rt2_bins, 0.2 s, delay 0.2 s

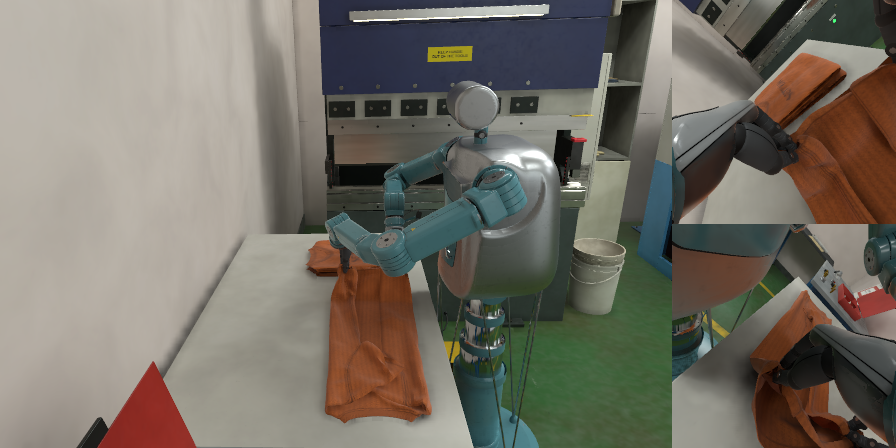R 271 -70 110, 0 -6 -100, 4 100 -6, 0, tips 14 42 125, 17 56 125, 4 54 125. L 451 -79 111, 1 -6 -100, -3 100 -6, 0, tips 16 -34 124, 22 -46 124, 7 -46 125. Base. Camera 423 1410 811, 3 -94 -34, -100 -3 -3

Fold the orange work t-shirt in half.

0 128 143 141 125 128 128 255 128 128 128 128 128 128 128 128 128 129 144 141 127 129 128 255 128 128 128 128 128 128 128 128 128 128 128 128
